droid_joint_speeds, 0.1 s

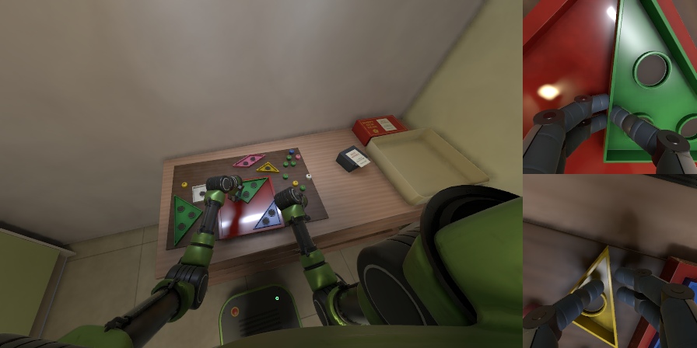R joints -4 -8 108 -39 -89 -106, 431 -263 34, 0 0 -100, -30 95 0, 12, tips 0 -15 145, 12 14 147, -12 14 147. L joints -21 17 78 22 -55 147, 596 -24 38, 6 -6 -100, 67 -74 8, 0, tips 0 7 144, 12 -8 146, -12 -8 146. Torso joints 671. Base. Camera 105 -19 868, 58 -15 -80, -25 -97 0

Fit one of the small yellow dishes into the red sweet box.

[0.00, 0.00, 0.00, 0.00, 0.00, 0.00, 0.99, 0.000, 0.000, 0.000, 0.000, 0.000, 0.000, 0.000, 0.000, 0.000, 0.00, 0.00, 0.00, 0.00, 0.00, 0.00, 1.00, 0.000, 0.100, 0.060, 0.000, -0.100, 0.050, 0.000, -0.100, 0.050, 0.000, 0.000, 0.000, 0.00]
